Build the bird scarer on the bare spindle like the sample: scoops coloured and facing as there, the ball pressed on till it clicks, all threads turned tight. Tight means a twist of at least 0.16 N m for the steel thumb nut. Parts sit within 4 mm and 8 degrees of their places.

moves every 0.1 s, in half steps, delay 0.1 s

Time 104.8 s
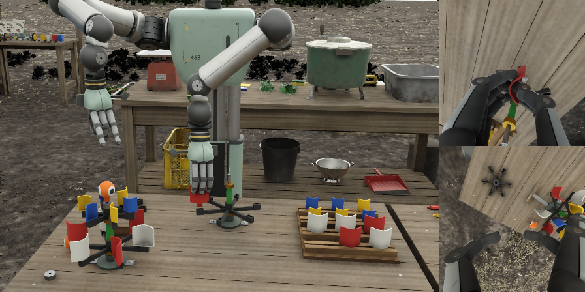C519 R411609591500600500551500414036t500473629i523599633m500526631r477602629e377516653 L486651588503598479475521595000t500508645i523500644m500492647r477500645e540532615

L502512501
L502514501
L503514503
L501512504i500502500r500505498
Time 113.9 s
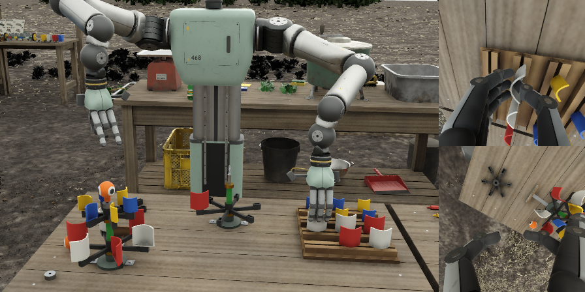C519 R411609591500600500551500414036t500473629i523599633m500526631r477602629e377517653 L572660567499598479506521598002t500512645i523495647m500492647r477494646e612567640

L485436505501530491500t500485493i500505497m500510496r500505497
L470444505502554487500t500485492i500506497m500510496e488470481
L461460508502578480500t500486493m500511495r500504498e477472472
L454476508504586478500t500488494m500513495e472478471
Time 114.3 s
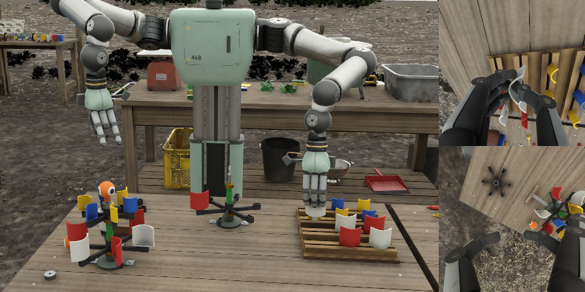C519 R411609591500600500551500414036t500473629i523599633m500526631r477602629e377516653 L567649567500598480537518591000t500507643i523499644m500491647r477498644e612562638

L454486508504586480500e468488470
L454490508504588480500e463488467
L457492509504586480500t500489495m500514494e466482471
L455492510505586482500e458470465
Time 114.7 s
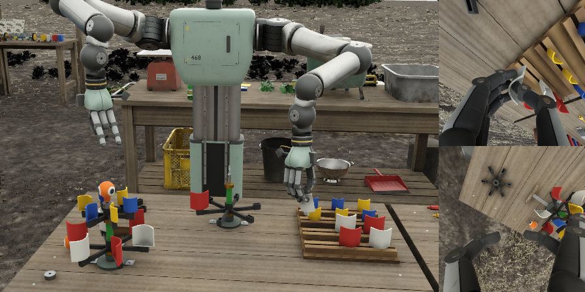C519 R411609591500600500551500414036t500473629i523599633m500526631r477602629e377516653 L558647569503598482587506549000t500507643i523500644m500492647r477498644e606558632

L455492510507586481500e459470469
L455492510507586481500e458478471
L455494512507586481500e456482472
L455494510507588483500
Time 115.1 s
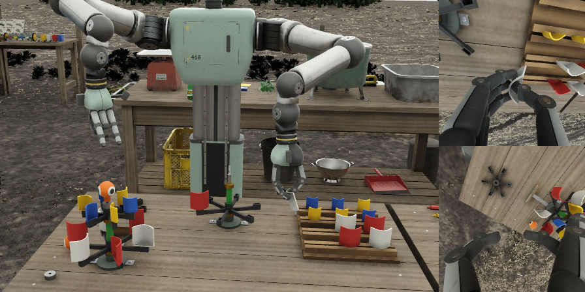C519 R411609591500600500551500414036t500473629i523599633m500526631r477602629e377516653 L548645570506599484599492487000t500507644i523500644m500492647r477498644e598552626

L457494509509586483500
L454492508509590483500e448478474
L457492509510590484500e447464477
L457492509512590484500e440464476
